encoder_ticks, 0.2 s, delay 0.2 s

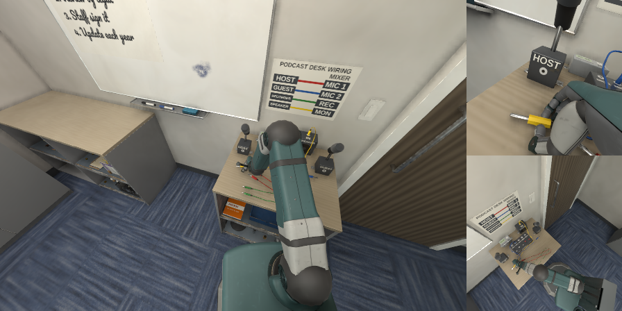R joints -6 52 110 -27 37, 642 91 -3, 18 38 -91, 92 -38 3, 7, tips 18 27 106, 19 54 108, 7 44 74. Torso joints 659. Base. Camera 19 172 790, 67 -1 -74, -2 -100 0
1982,2640,3298,1743,2463,7,18,27,106,19,54,108,7,44,74,659,0,0,2048

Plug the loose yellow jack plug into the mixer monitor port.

1982,2641,3298,1741,2463,0,19,42,100,22,41,100,7,44,69,659,0,0,2048
